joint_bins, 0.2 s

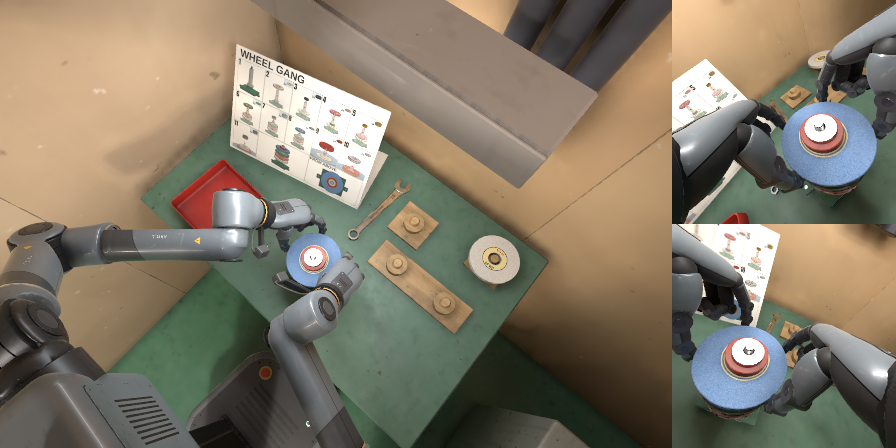R joints 26 21 -63 108 1 -78 81, 479 74 161, -1 23 -97, 100 -2 -2, 49, tips 15 2 124, 28 90 125, 6 44 75, -13 41 67. L joints 2 53 -30 124 32 -57 42, 491 188 163, -7 -21 -98, -98 18 3, 48, tips 16 -2 123, 27 -90 125, 6 -43 74, -13 -41 66. Torso joints 811. Base. Camera 352 -91 1076, 22 26 -94, 72 -69 -2

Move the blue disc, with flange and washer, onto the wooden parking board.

131 122 127 123 127 126 129 133 129 128 128 128 128 128 128 128 128 128 128 128 130 124 125 130 123 124 132 91 128 125 128 128 130 128 128 128 128 128 128 128 128 128 128 128
